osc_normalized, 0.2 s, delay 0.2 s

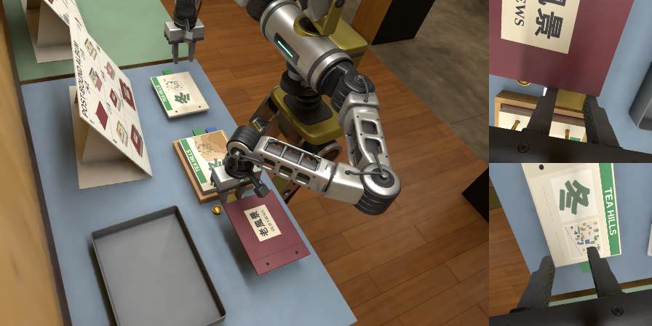R 307 -239 141, 0 0 -100, 100 -6 0, 40. L 394 262 86, 0 0 -100, 100 -6 0, 31. Base. Camera 759 708 906, -42 -49 -76, -86 49 16

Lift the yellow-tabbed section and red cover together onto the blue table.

[0.000, 0.000, 0.000, 0.000, 0.000, 0.000, 0.28, 0.000, 0.012, -0.184, 0.000, 0.000, 0.000, 0.99, 0.000, 0.000, 0.000]
